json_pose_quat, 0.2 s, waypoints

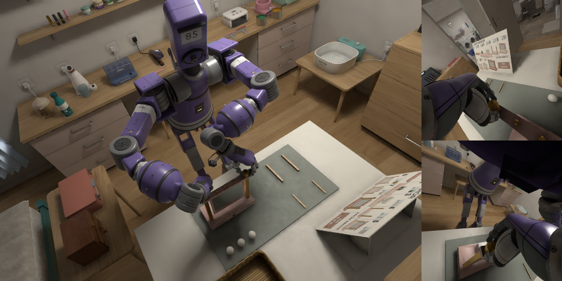R 474 -252 245, 0 -1 -100, -71 71 0, 19, tips 15 30 124, 24 63 125, 6 65 124, -10 41 63. L 489 -62 244, 0 1 -100, -62 -78 0, 19, tips 16 -30 124, 24 -65 125, 6 -63 125, -10 -40 64. Base. Camera 935 -371 1087, -60 26 -75, 55 82 -15
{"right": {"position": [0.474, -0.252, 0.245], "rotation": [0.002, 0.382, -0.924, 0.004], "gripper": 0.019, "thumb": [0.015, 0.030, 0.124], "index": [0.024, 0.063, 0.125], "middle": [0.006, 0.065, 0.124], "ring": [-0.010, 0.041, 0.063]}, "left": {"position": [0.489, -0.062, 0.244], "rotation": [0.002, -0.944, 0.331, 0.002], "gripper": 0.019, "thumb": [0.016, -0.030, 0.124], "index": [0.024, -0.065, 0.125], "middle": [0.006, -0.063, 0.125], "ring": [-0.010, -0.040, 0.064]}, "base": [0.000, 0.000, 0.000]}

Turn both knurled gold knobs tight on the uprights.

{"right": {"rotation": [0.001, 0.098, -0.995, 0.002], "gripper": 0.004, "thumb": [0.017, 0.050, 0.117], "index": [0.022, 0.052, 0.121], "middle": [0.005, 0.055, 0.120], "ring": [-0.010, 0.041, 0.058]}, "left": {"position": [0.489, -0.062, 0.245], "rotation": [-0.001, -0.807, 0.591, 0.003], "gripper": 0.004, "thumb": [0.018, -0.060, 0.111], "index": [0.022, -0.048, 0.120], "middle": [0.006, -0.048, 0.119], "ring": [-0.010, -0.040, 0.061]}}
